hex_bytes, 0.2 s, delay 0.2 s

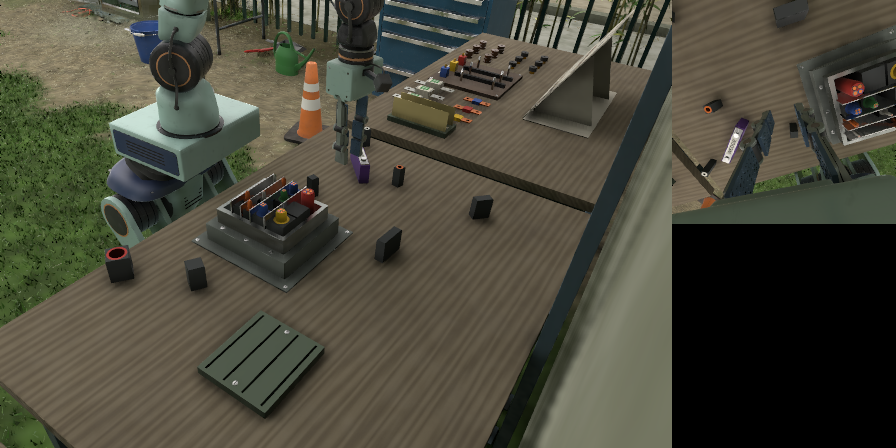R 51 504 921, 0 100 -1, -64 -1 -77, 36. Base. Camera 660, 3 60 80, 100 -5 0

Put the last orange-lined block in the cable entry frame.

83F5B28488007FE84DBD9800800800
